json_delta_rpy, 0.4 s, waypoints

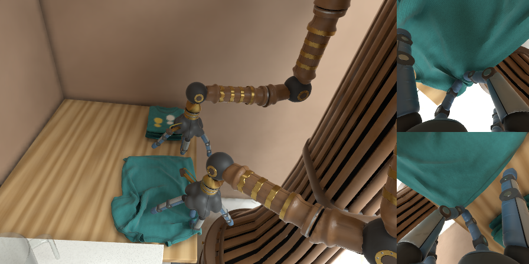R 477 -108 58, 9 7 -99, 13 -99 -6, 0, tips 0 -6 178, 124 0 174, 0 8 179, -117 0 176. L 392 185 16, 18 3 -98, 13 -99 0, 11, tips 0 16 176, 140 0 163, 0 -15 176, -140 0 163. Camera 410 694 827, 1 -77 -63, -99 -11 12

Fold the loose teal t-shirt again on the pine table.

{"right": {"position": {"x": -12.5, "y": 3.5, "z": -2.3}, "rotation": {"roll": 0.2, "pitch": -1.3, "yaw": 0.0}, "grip": 0.03, "thumb": {"thumb_x": 0.0, "thumb_y": -7.2, "thumb_z": 0.4}, "index": {"index_x": 20.4, "index_y": 0.0, "index_z": -15.8}, "middle": {"middle_x": 0.0, "middle_y": 5.5, "middle_z": 0.3}, "ring": {"ring_x": -24.9, "ring_y": 0.0, "ring_z": -14.8}}, "left": {"position": {"x": -0.4, "y": -0.3, "z": -3.5}, "rotation": {"roll": 0.1, "pitch": 0.1, "yaw": 0.0}, "grip": 0.00, "thumb": {"thumb_x": 0.0, "thumb_y": -7.7, "thumb_z": -3.4}, "index": {"index_x": -8.1, "index_y": 0.0, "index_z": 5.6}, "middle": {"middle_x": 0.0, "middle_y": 13.3, "middle_z": -7.3}, "ring": {"ring_x": 7.5, "ring_y": 0.0, "ring_z": 5.4}}}
